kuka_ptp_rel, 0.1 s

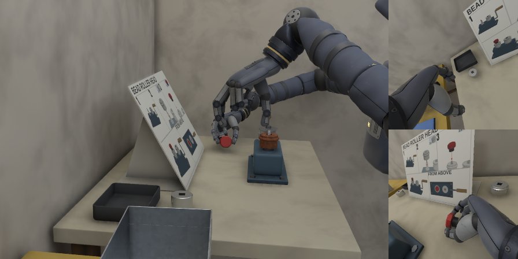R joints 85 73 -100 101 141 -30 -1, 532 -233 842, -13 78 -61, 99 16 0, 23, tips 15 20 124, 15 71 125, 6 45 63, -10 43 56, -22 42 51. L joints 102 68 -67 120 78 -98 57, 471 298 1022, 0 0 -100, -99 -15 0, 72, tips 15 -3 124, 24 -90 125, 6 -91 125, -10 -40 66, -21 -39 59. Torso joints 538. Camera 465 1237 1215, 11 -97 -22, -99 -12 2

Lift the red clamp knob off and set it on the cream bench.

R: PTP_REL {A1 -1.48, A2 -0.19, A3 0.50, A4 -0.43, A5 1.11, A6 0.57, A7 -1.37}
R: GRIP(8.2)
R: SET_index({index_x 0.1, index_y -1.0, index_z 0.0})
L: PTP_REL {A1 0.03, A2 -0.02, A3 0.01, A4 0.04, A5 0.01, A6 -0.05, A7 0.05}
L: GRIP(72.2)
